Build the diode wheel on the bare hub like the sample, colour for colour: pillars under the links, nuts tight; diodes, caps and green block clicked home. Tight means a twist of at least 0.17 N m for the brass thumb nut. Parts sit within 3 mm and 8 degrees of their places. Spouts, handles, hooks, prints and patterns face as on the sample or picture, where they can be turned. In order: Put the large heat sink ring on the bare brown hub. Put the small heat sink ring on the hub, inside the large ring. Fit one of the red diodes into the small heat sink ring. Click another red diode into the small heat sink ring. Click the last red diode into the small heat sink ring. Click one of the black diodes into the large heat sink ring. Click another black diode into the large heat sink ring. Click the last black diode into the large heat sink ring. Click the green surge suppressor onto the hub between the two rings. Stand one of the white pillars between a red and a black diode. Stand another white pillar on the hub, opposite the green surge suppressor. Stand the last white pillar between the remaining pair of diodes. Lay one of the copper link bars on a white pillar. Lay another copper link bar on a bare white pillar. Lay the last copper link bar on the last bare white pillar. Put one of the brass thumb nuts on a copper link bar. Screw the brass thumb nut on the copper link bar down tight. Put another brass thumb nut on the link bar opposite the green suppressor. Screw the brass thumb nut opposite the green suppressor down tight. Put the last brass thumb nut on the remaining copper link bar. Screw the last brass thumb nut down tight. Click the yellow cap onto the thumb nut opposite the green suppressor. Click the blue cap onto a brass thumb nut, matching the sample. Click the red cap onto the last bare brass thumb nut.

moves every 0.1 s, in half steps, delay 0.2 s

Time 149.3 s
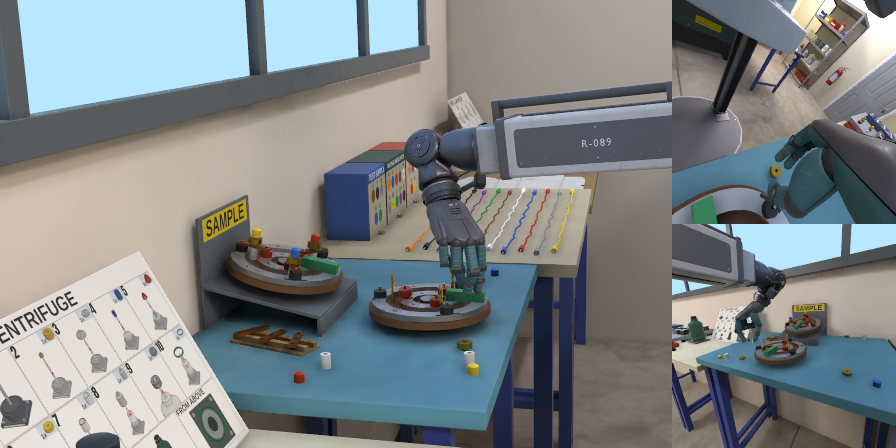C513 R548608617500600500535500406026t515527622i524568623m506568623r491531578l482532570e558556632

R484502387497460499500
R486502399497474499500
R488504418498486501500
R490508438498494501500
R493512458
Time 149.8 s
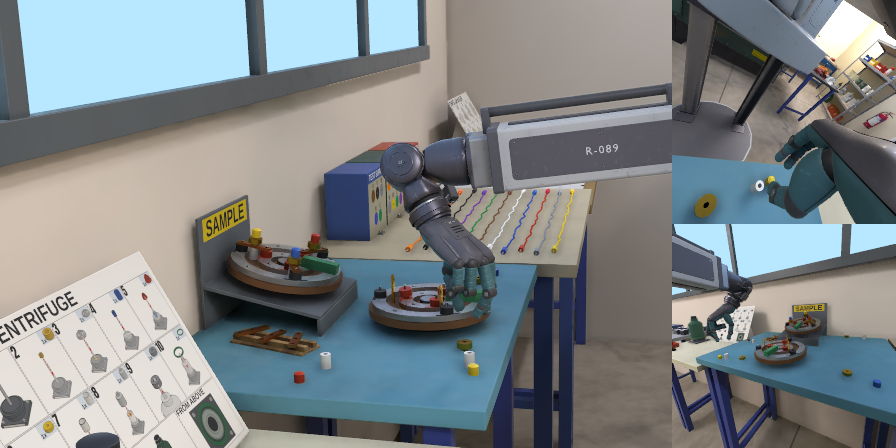C513 R545608586500600501568500427026t515527622i524568623m506568623r491531578l482532570e548556601

R495514478
R498510494
hold
R499502503
hold
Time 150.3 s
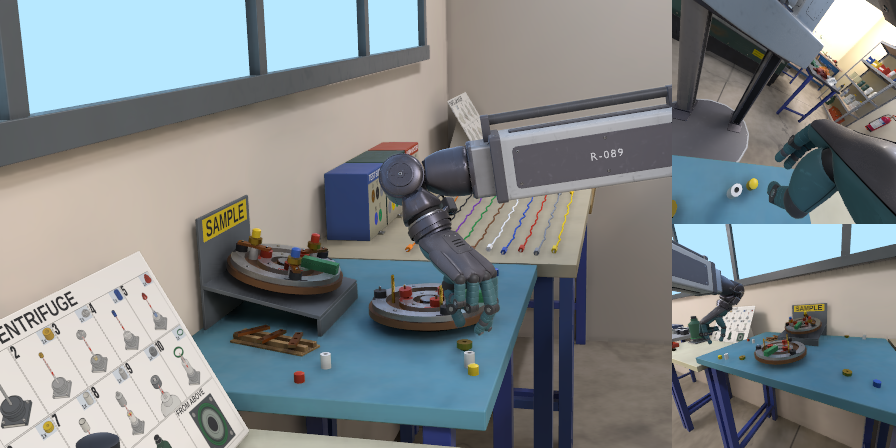C513 R544611578500600500569500428026t515527622i524568623m506568623r491531578l482532570e546558592

hold
Rt500499500i500502500
Rt499491502i498511501m500492496
Rt499479502i496523499m499482487
Rt500470500i495529496m499475475
Rt501472498i495524495m500478471
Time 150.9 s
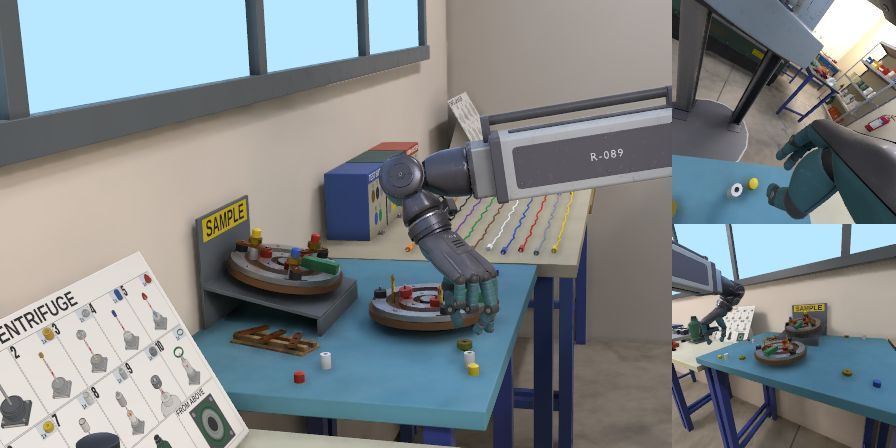C513 R544611578500600500569500428032t515522623i523575624m506563621r491531578l482532570e547558593

Ri495513496m501489483
Rm501495492
Rm501498494
hold
B501496500
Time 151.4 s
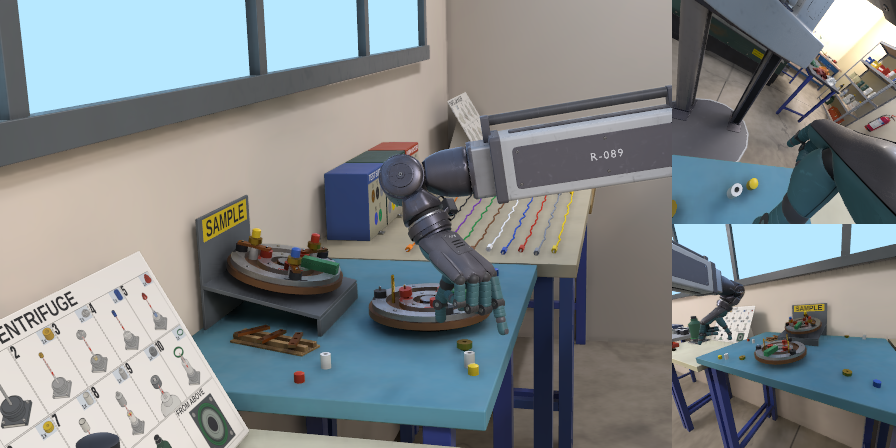C513 R544611578500600500569500428065t515490622i516603619m506538592r491531578l482532570e547558593

B503484500
R499500504 B506468500
B508457500
B509455500
B508460500
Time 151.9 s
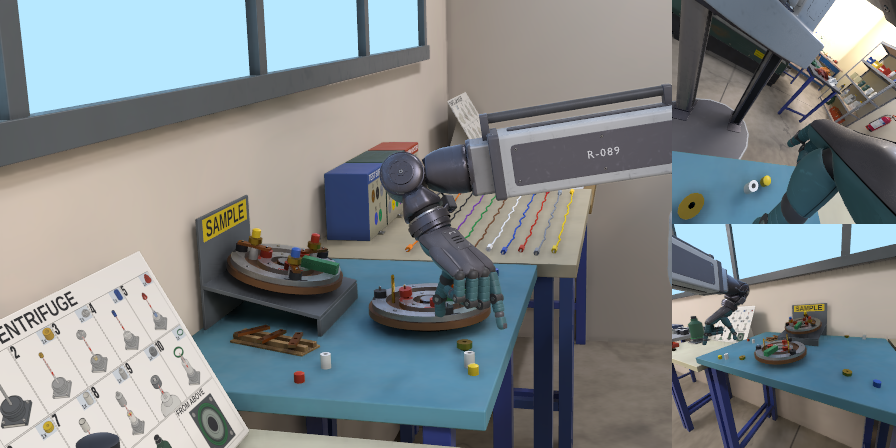C513 R545611588500600500569500428065t515490622i516603619m506537587r491531578l482532570e547558600

B506472499
B503487500
hold
hold
hold
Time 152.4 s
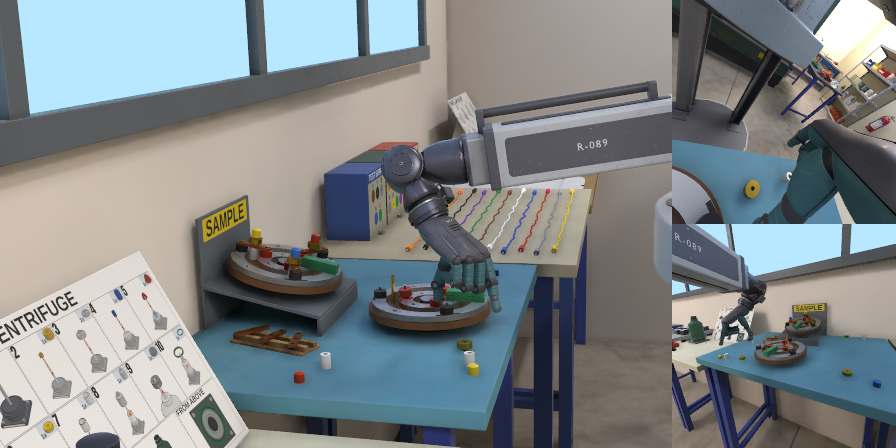C513 R546611604500600499569500428065t515490622i516603619m506537587r491531578l482532570e549558618

hold
R499500496t500503500i500499500
R498500488t500506500i500496501
R495502477t500509500i500493502
R493504465t500510500i500491503
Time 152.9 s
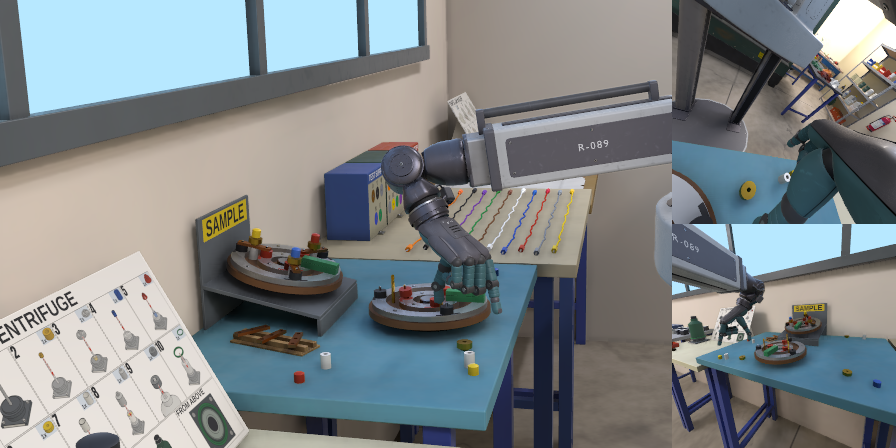C513 R546611603500600500569500428064t515491622i516603619m506537587r491531578l482532570e549558617

R493512454t500511500
R492522448t499511500i499494501
R493528460t499511500i499494501
R495530478t500508500i500492501
R498524492t500506500i500492501
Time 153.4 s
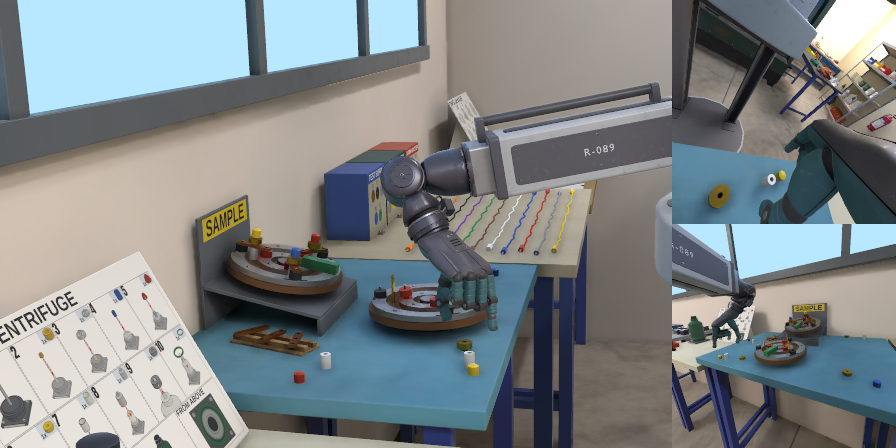C513 R545615590500600500569500428041t515508622i515591622m506537587r491531578l482532570e547561608

R500516500t500504500i500491501
R501510502t500504500i500490500
R499506503t500504500i500489500
Rt500505500i500491500
Rt500506500i500495500
